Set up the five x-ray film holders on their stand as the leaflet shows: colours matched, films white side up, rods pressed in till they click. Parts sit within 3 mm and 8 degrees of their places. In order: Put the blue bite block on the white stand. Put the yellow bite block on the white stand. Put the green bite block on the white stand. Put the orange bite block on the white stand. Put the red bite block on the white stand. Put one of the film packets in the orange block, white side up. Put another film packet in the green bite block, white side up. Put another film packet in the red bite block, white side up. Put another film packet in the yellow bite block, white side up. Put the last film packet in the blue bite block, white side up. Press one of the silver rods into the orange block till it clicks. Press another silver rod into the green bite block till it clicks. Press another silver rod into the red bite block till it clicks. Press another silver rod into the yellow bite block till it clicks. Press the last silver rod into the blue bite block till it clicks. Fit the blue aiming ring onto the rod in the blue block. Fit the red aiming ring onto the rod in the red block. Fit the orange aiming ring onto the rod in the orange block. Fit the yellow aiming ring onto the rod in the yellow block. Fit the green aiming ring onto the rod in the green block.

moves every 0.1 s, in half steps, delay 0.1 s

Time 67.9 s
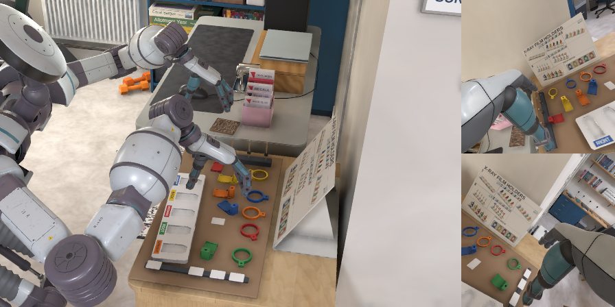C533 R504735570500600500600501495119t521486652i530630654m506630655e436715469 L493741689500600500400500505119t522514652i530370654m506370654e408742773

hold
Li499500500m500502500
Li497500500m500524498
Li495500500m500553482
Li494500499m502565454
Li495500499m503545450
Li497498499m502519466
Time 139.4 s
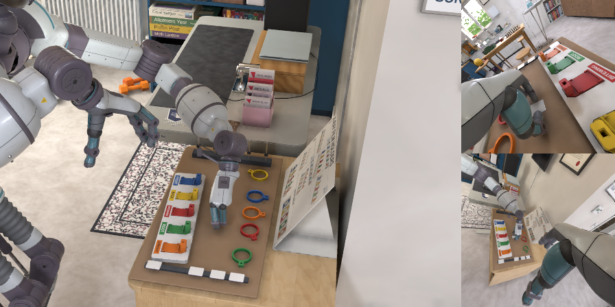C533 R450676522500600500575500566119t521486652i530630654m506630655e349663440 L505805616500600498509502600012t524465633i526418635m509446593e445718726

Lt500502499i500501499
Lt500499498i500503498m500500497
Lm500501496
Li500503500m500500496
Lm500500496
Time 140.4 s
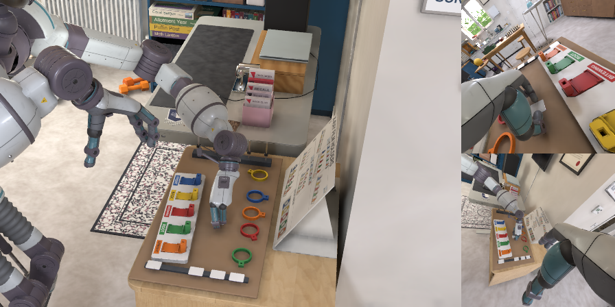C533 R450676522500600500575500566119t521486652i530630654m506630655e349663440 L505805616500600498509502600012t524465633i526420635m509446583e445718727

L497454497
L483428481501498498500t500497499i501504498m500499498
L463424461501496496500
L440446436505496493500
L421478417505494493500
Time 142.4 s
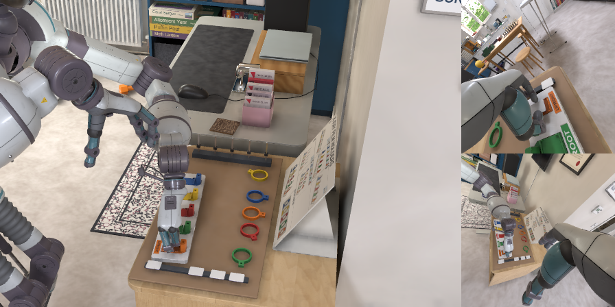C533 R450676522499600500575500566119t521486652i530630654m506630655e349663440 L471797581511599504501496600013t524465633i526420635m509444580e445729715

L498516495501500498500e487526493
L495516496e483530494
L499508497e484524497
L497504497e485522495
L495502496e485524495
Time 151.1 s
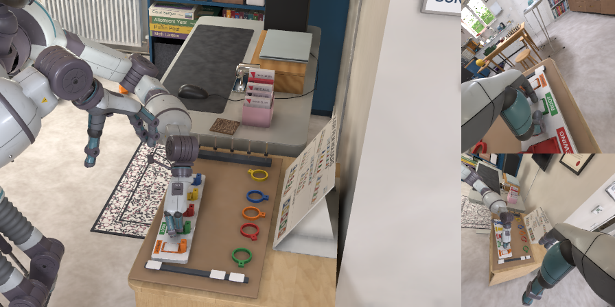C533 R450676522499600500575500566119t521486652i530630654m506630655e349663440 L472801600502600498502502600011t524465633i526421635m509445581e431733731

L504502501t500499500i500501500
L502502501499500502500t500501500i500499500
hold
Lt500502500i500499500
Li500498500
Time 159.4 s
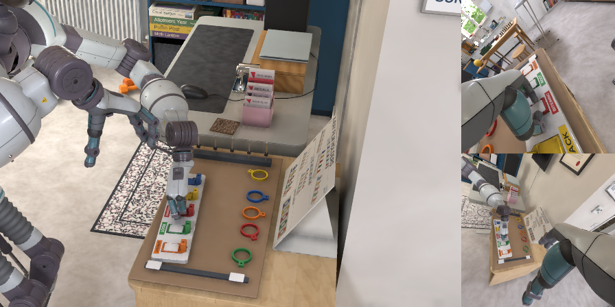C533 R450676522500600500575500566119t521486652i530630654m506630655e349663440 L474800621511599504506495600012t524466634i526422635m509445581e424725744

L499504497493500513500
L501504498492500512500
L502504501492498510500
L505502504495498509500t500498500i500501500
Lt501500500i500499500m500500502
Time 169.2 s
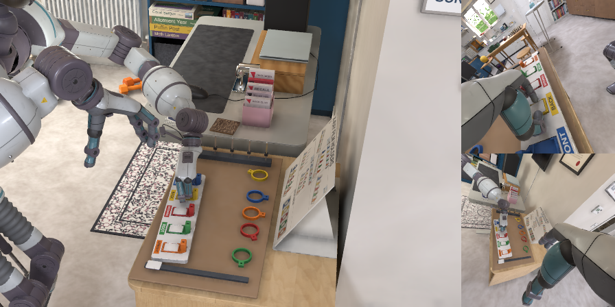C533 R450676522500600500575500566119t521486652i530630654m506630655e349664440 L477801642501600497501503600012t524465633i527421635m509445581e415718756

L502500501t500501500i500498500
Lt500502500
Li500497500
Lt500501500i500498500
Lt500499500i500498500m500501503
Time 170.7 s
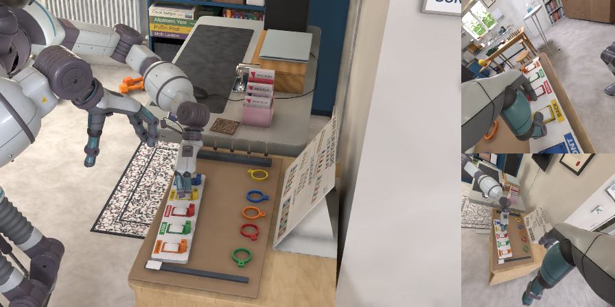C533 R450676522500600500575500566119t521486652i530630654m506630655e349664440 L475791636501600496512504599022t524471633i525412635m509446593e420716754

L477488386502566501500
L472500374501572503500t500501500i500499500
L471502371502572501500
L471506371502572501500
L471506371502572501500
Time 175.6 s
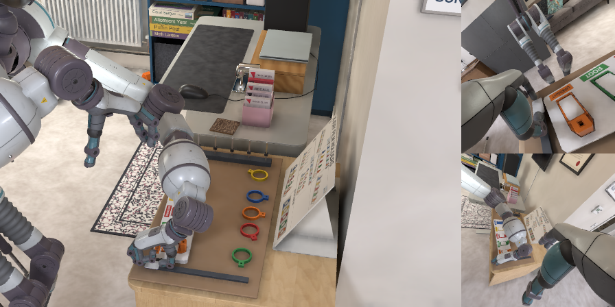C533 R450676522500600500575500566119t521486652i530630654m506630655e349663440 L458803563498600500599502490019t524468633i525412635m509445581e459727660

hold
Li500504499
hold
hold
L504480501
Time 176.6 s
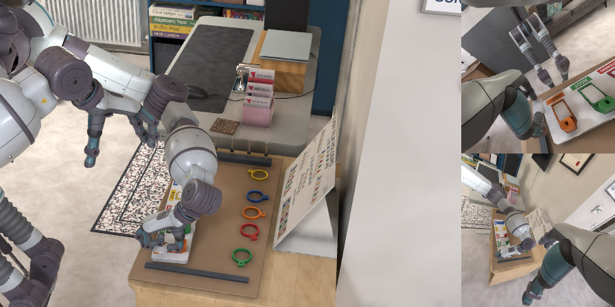C533 R450676522500600501575500566119t521486652i530630654m506630655e349663440 L468791572498600500599501489019t524468633i525413635m509445581e463720668

L588500593
L591500591502502501500
L591500591
L589502591501504498500
L584512587
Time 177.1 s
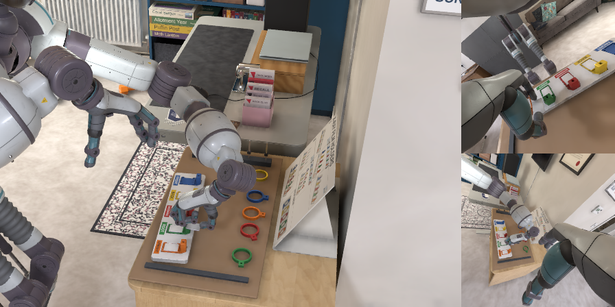C533 R450676522500600500575500566119t521486652i530630654m506630655e349663440 L491791596497600500599503487019t524468633i525413635m509445581e464715680

L577526578
L552550552
L526564524503502499500
L507560505
L501542498t500498499i500502499
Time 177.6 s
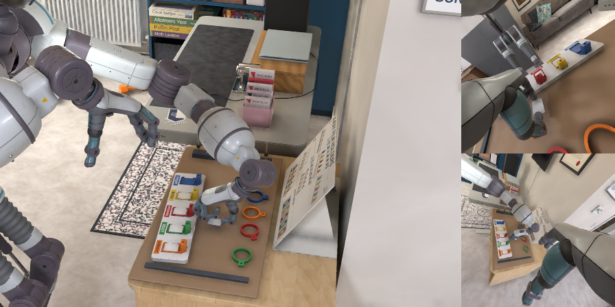C533 R450676522499600500575500566119t521486652i530630654m506630655e349664440 L503802608497600500599503486019t524468633i525413635m509445581e463717680

L498522499501500498500t500499500i500501500
Lt500501500i500499500
hold
Lt500502500i500498500
Lt500504500i500498500m500501505
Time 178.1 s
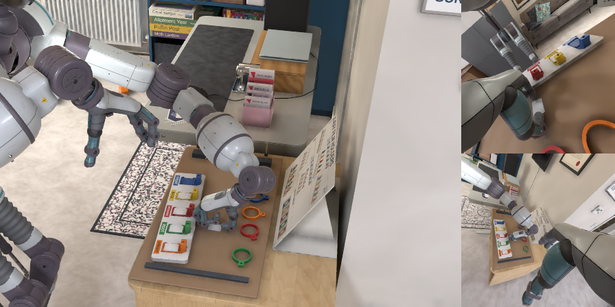C533 R450676522500600500575500566119t521486652i530630654m506630655e349663440 L502805608498600500599502486020t524469633i525412635m509445581e463718679

Lt500504500m500501507
hold
hold
hold
L500480500
L498462499500506500500
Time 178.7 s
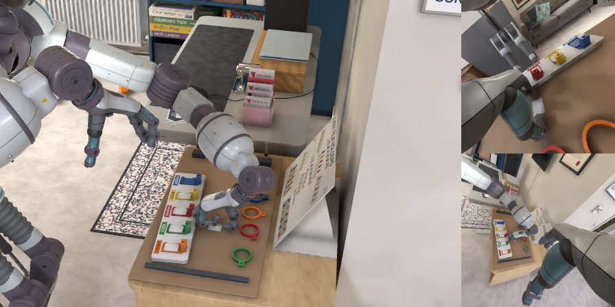C533 R450676522499600500575500566119t521486652i530630654m506630655e349664440 L502805608498600500599502486024t524473633i525410635m509446588e463717679

L500462500500524500500m500500502e514468496
L496478499500546500500m500500503e520454479
L498484499500568500500m500499503e523448470
L496484499502582501500t500501500m500499503e525434466
L493486502502588501500e523436472
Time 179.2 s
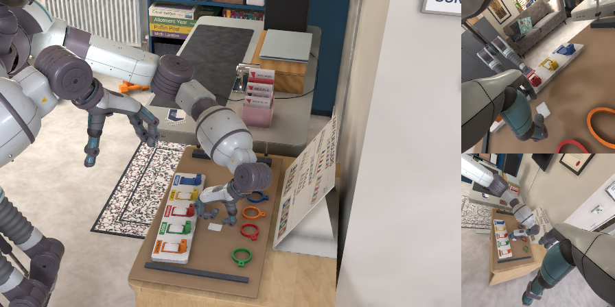C533 R450676522499600500575500566119t521486652i530630654m506630655e349664440 L502798608498600500587502451025t524473633i525410635m509446591e468706675

L492484504503592499500t500498500i500501500e518442485
L487490506502592501500t500495500i500505500e511456498
L486492504500590500500t500498500i500502500m500500499e511456506
L486494504500584500500m500501500
L486496504501576498500t499500500i500500501
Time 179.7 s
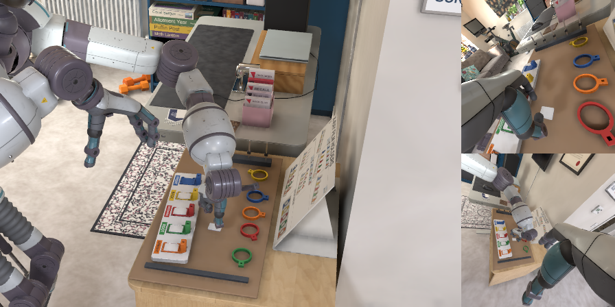C533 R450676522499600500575500566119t521486652i530630654m506630655e349664440 L499795609499600501525501403021t524471633i525413635m509445592e471693675

L490498503501558498500t500500499i500503500m500500499
L494498504500540500500t500499500i500501500m500499500
L495500502500522500500i500501499
Lt500497500i500502499m500500499
Lt501500500i500500501m500500501
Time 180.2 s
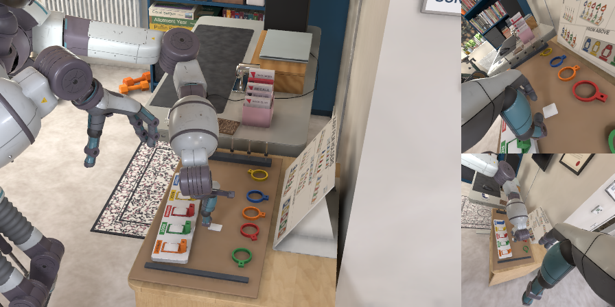C533 R450676522499600500575500566119t521486652i530630654m506630655e349664440 L497795610500600502485502401020t524470633i525415635m509445592e472688678

L503500499t500499500i500502500m500501500
L503502499i500499500m500500501
L511514498
L520528498500502500500i500499500
L522540497
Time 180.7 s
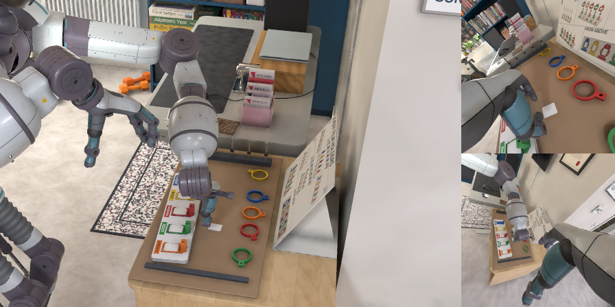C533 R450676522500600500575500566119t521486652i530630654m506630655e349664440 L499796610500600502485502401018t524468633i525415635m509445593e472689677

L520544498
L513538498
L504528499
L500514500
hold
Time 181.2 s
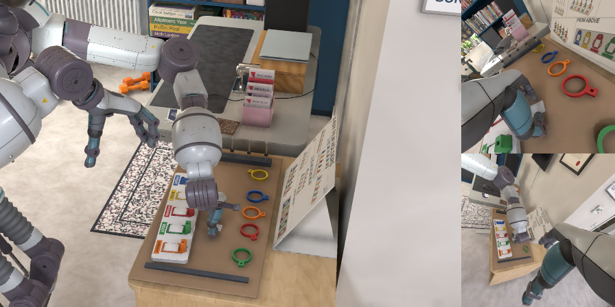C533 R450676522500600500575500566119t521486652i530630654m506630655e349664440 L502805609500600502484502401018t524468633i525415634m509445593e471694674

hold
Lt500498500i500501501
Lt500495500i500504501
hold
Li501505500
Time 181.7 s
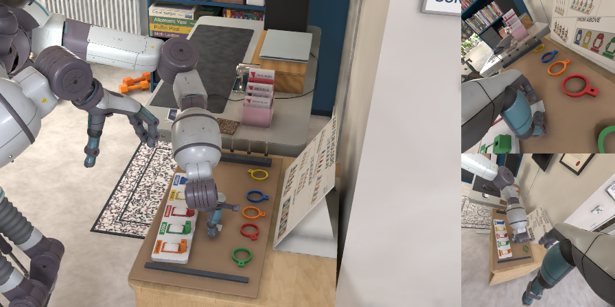C533 R450676522500600500575500566119t521486652i530630654m506630655e349664440 L502805610501600502484502401013t524465633i526417635m509445593e471694674

L499504497i501505500
Lt500499500i500502500
Lt500502499m500500499
Lt500500499i500503499m500501496
Lt501499499i501504499
Lm500500496
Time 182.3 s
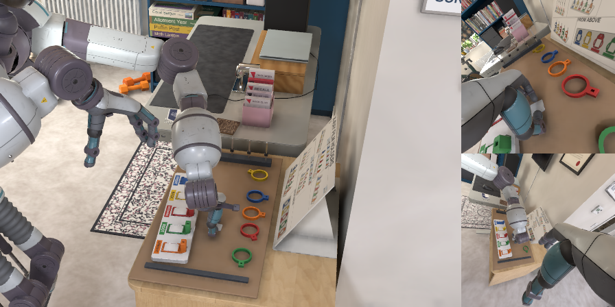C533 R450676522499600500575500566119t521486652i530630654m506630655e349664440 L502805610501600502484502401012t524465633i526419635m509446590e471694674

Lt500498500m500500496
Lm500500496
Lm500500496
L499498497t500498499m500500496
L499480497i500504499
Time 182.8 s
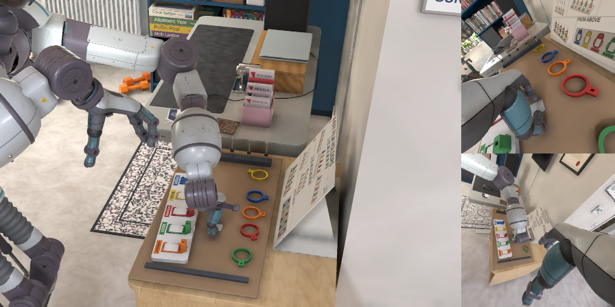C533 R450676522500600500575500566119t521486652i530630654m506630655e349664440 L502805609501600502484502401012t524465633i526419635m509446584e471694674

L499456502m500499498
L492430523503498499500t500497499
L480426546503496497500
L466448577502494494500
L455480603502492494500
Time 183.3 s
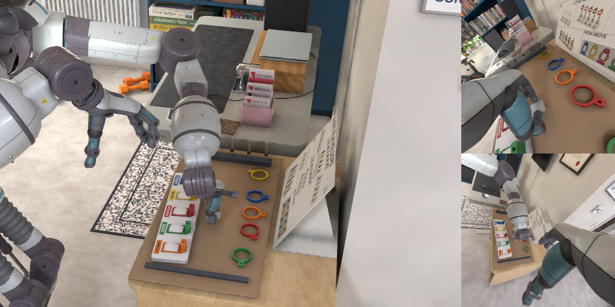C533 R450676521500600501575500566119t521486652i530630654m506630655e349663440 L500792615503600503486503401012t524465633i526419635m509445581e472685685

L448498617504492495500
L450500618506492494500e478484594
L451500614506492494500e473484590
L450502612506490496500e469486589
L453502602504492495500
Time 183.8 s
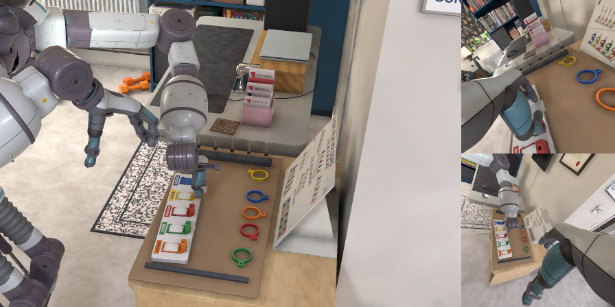C533 R450676522500600501575500566119t521486652i530630654m506630655e348663440 L487790644509599506493507401012t524465633i526419635m509445581e465681710

L459508592503492497500
L470514572503494497500
L478524552
L489528526503498499500
L497526509
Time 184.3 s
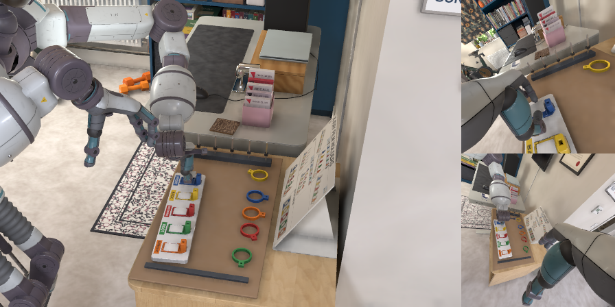C533 R450676522500600500575500566119t521486652i530630654m506630655e349663440 L479794663511599508498509400012t524465633i526419635m509445581e459682722

L500518500
L500508500502500501500
L500502500
hold
hold
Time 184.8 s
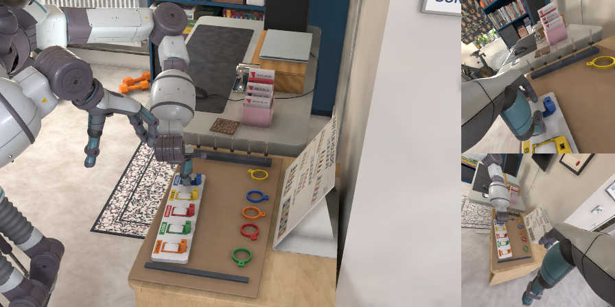C533 R450676522500600500575500566119t521486652i530630654m506630655e349663440 L479797664511599510498510401012t524465633i526419635m509445581e459683721

L498508499
L497516501
L497516501498502499500
L499510502
L496504499
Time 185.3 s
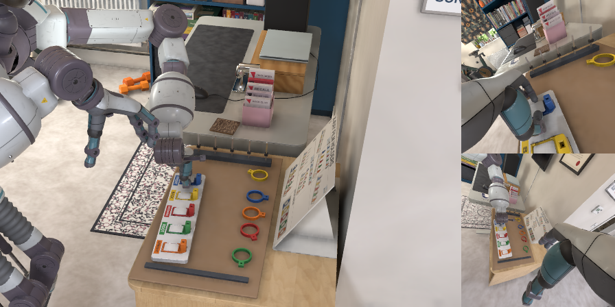C533 R450676522499600500575500566119t521486652i530630654m506630655e349663440 L478800664512599509498509400012t524465633i526419635m509445581e459685721

L495502496
L496500494498500506500
L499502497494500511500
L500502500492500512500
L502504501492500512500
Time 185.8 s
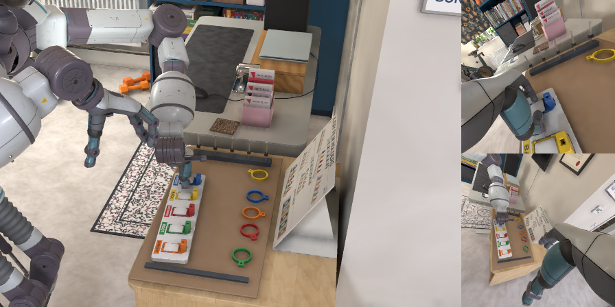C533 R450676522499600500575500566119t521486652i530630654m506630655e349663440 L478800664506600506497506400012t524465633i526419635m509445581e458685723

L504502501494500511500
L503502503495500507500i500503499
L504502501499500504500t500499500i500501500
Lt500501500i500499500
L500500500
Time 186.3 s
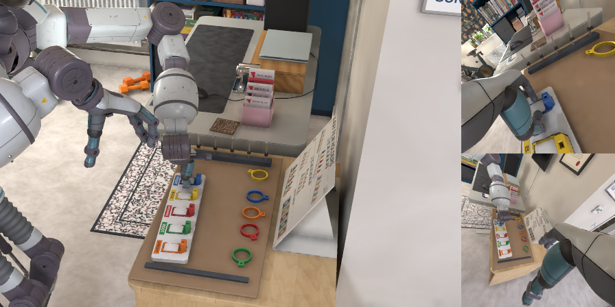C533 R450676522499600500575500566119t521486652i530630654m506630655e349663440 L478801664500600503497503400013t524465633i526419635m509445581e457684724

Lt500501500i500498500
Lt500501500m500501504
Lm500500507
L500496500m500500508
L500474500m500500506
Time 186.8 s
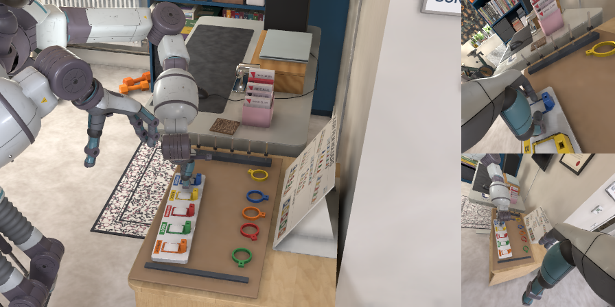C533 R450676522499600500575500566119t521486652i530630654m506630655e349663440 L478801664501600503497503400014t524466633i526417635m509445588e457684725

L501446503t500499500i500502500m500500505e497462514
L502416520t500496500i500505500e487442531
L504402544504500501500e474434550
L506418580506498502500t500497500i500503500e456442570
L510448611506498500500t500498500e442454579
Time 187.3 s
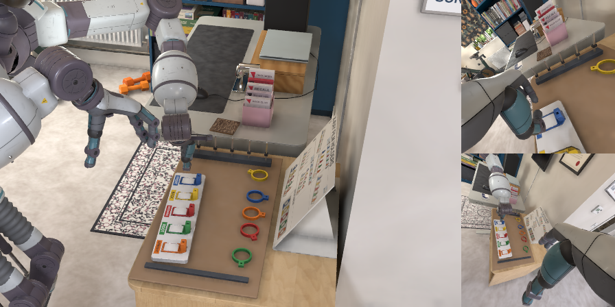C533 R450676521500600501575500566119t521486652i530630654m506630655e349663440 L479781672501600504497504400008t524463633i526422635m509445593e452671735

L509478630508498501500i500501500e434470585
L511492631508500501500t500501500i500503499m500500499e432480578
L508502617508500501500t500501500i500501500m499500500e439490565
L508500598t501500500i500501500e449488548
L505502572504498499500t500499500i500499500m500500501e462494535
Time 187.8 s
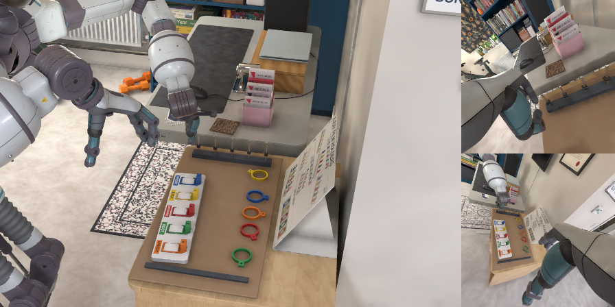C533 R450676522500600501575500566119t521486652i530630654m506630655e349663440 L481779703500600509497509400007t524462633i526424635m508446593e436666753

L504502548504500499500i500499500
L502504524
hold
hold
hold
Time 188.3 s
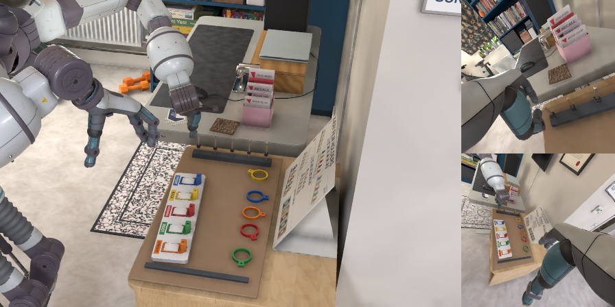C533 R450676522500600500575500566119t521486652i530630654m506630655e349664440 L481779710500599511497511401007t524461633i526423635m508446593e432666756

L507516498
L515534499501498498500
L517548500
L515550499e516534484
L509542499e507538492
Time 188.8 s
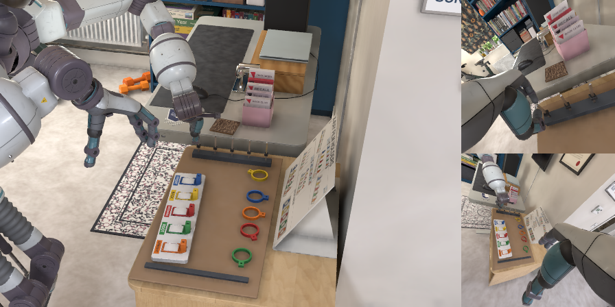C533 R450676522499600500575500566119t521486652i530630654m506630655e349664440 L484788709500599512499512401007t524461633i526423635m508446593e436670753

L502530501500500500500e498536499
L497516501
hold
hold
Lt500498500i500502500
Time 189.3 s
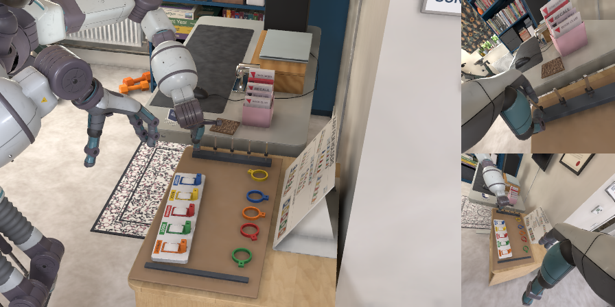C533 R450676522500600500575500566119t521486652i530630654m506630655e349663440 L485792709500599512499512401007t524461633i526423635m508446593e436675753

Lt500495500i500505500
hold
Lt500496500i501505500
Lt500497500i501505500
Li501505500
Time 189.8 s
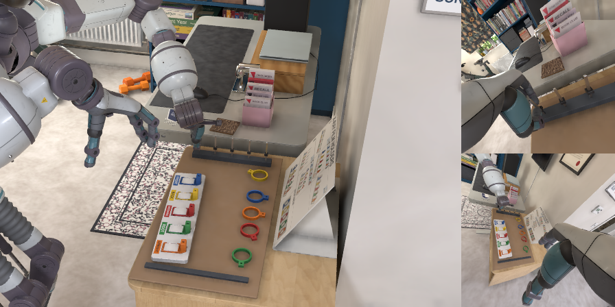C533 R450676522499600500575500566119t521486652i530630654m506630655e349663440 L485792709500599512499512401000t524456633i527430635m508446593e436675753

Lt500497500i500505500
Lt500500501i500501500
Lt500499499i500501499m500500499
Lt501497498i501503498m500500496
Lt501495497i501505497
Lm500500496
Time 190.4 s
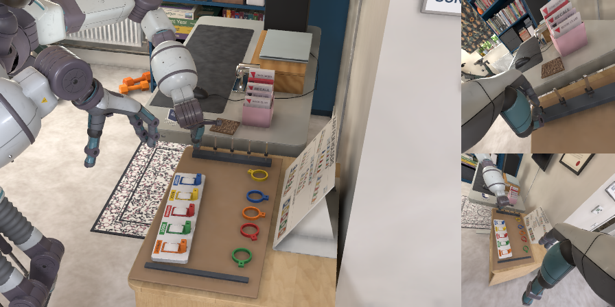C533 R450676522499600500575500566119t521486652i530630654m506630655e349663440 L485792709500599512499512401000t524454633i528433635m509445591e436675753

Lt501495498i501505498m500500496
Lm500500496
Lm500500496
L500496500m500500496
L500476500
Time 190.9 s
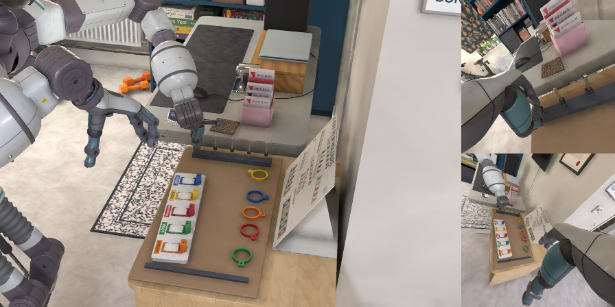C533 R450676522499600500575500566119t521486652i530630654m506630655e349663440 L485792709500599512499512401000t524454633i528434635m509445584e436675753

L501450498m500500496
L500420483
L498406459
L495422424502498501500m500499498e535468468
L495450392e564482438
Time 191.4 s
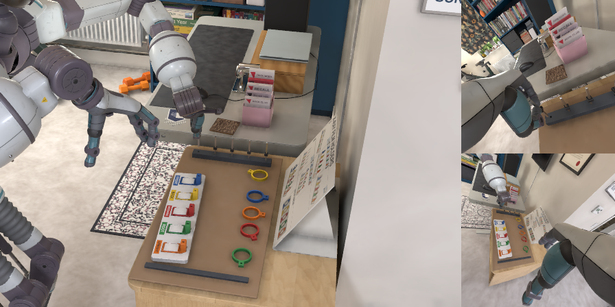C533 R450676522500600500575500566119t521486652i530630654m506630655e349663440 L484775704501599511499511401000t524454633i528434635m509445580e436668753

L496480373501498503500e577504419
L496498367499496502500e578518411
L496506367e581508395
L493508368499498502500e582492381
L494504366499498502500e577482372
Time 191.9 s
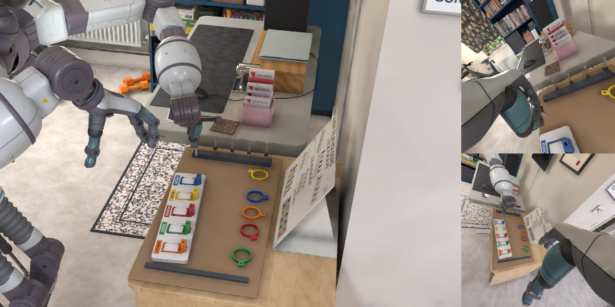C533 R450676522499600500575500566119t521486652i530630654m506630655e349664440 L483771672501599512501512401000t524454633i528434635m509444578e456668729

L494504366499498502500e569480365
L494504366e557488374
L495504369498498499500e549482367
L493506370499496502500e540490368
L495502369500496500500e530504373
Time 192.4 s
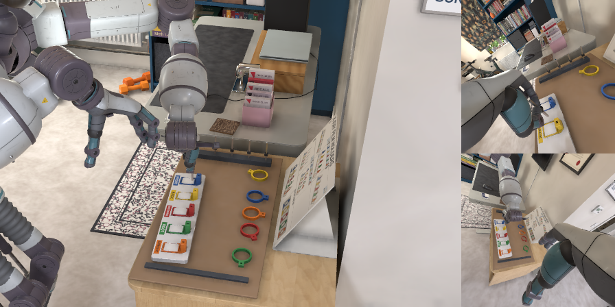C533 R450676522499600500575500566119t521486652i530630654m506630655e349664440 L481773638500599512503512401000t524454633i528434635m509444578e471664694

L493504368e522496370
L493506370497498501500e515492366
L495504369e508502376
L494504373498498499500e501522388
L495504382498498499500e496526397
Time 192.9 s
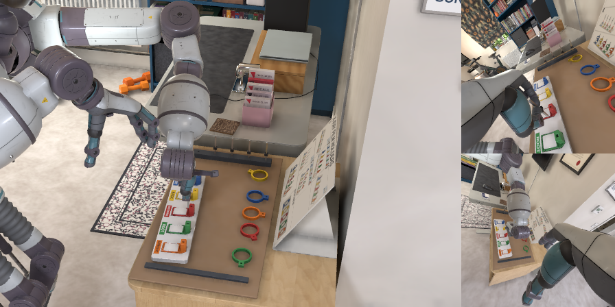C533 R450676521499600500575500566119t521486652i530630654m506630655e349664440 L480774604499599512505512401000t524454633i528434635m509444578e474666661

L495506394e493530413
L494508413e492552438
L496512433500498500500e492570463
L498516459e493566483
L501518479e496548494
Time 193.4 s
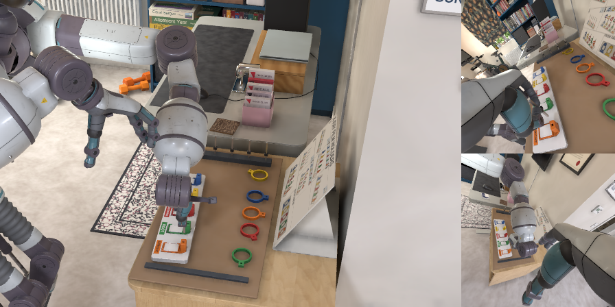C533 R450676521499600500575500566119t521486652i530630654m506630655e349664440 L479776581498599513507513401000t524454633i528434635m509444578e472679645

L502514494e497532503
L501508498e497526508
L500502500
hold
hold
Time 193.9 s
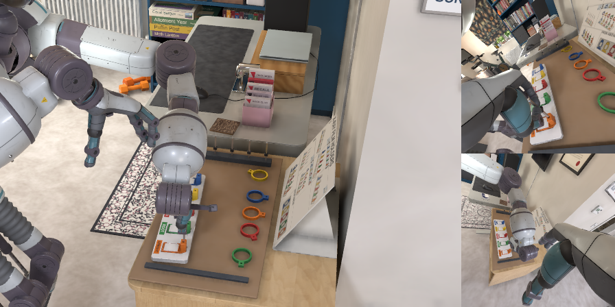C533 R450676522499600500575500566119t521486652i530630654m506630655e349663440 L479778579499599512507512401000t524454633i528434635m509444578e471685646

hold
L499500502
L498500506498502499500
L496504505
L497506503
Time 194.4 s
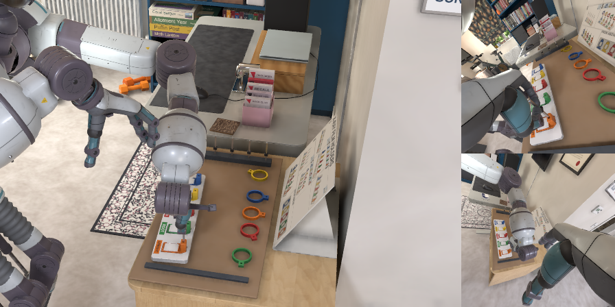C533 R450676522500600500575500566119t521486652i530630654m506630655e349663440 L478779580499599511506511401000t524454633i528434635m509444578e472685647

L500510500
L503510499
L500512500
L500512500e497516501
L500512500e497524503
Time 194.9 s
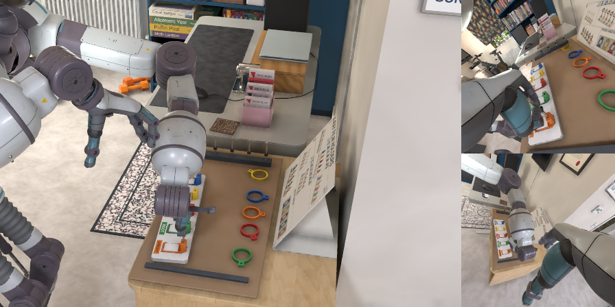C533 R450676522499600500575500566119t521486652i530630654m506630655e349663440 L478781580499599511506511401000t524454633i528434635m509444578e471687647

L500512500e497520503
L498512499e498514499
L500510500
L500512500
L502512501
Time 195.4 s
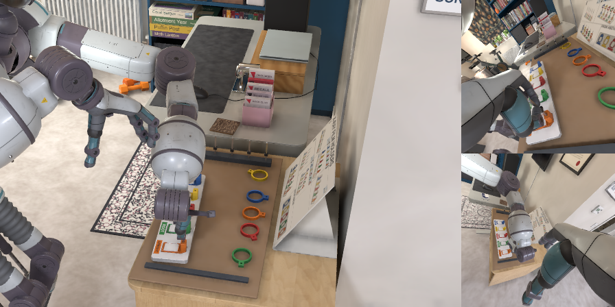C533 R450676522500600500575500566119t521486652i530630654m506630655e349663440 L478784580499599511506511401000t524454632i528434635m509444578e471691647

L500512500e497518501
L500516500e497526503
L499520502e495524502
L500518500
hold
